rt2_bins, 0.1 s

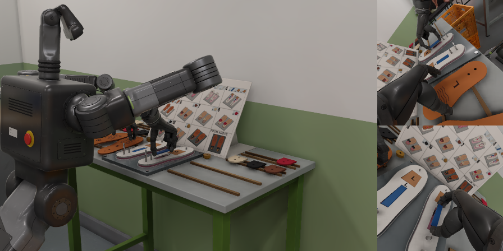R 433 -65 46, -1 0 -100, 100 0 -1, 60, tips 15 8 124, 24 82 126, 6 83 125, -10 43 56, -22 42 51. L 449 187 54, 0 0 -100, -9 100 0, 92, tips 15 7 124, 24 -100 126, 6 -101 125, -10 -40 66, -22 -39 59. Base. Camera -690 -1274 582, 70 67 -26, 69 -72 -1

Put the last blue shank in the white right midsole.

0 128 128 128 128 128 128 134 128 128 128 128 128 128 128 128 128 128 128 128 128 128 128 128 128 128 128 128 128 10 128 128 128 128 128 128 128 128 128 128 128 128 128 128 128 128 128 128
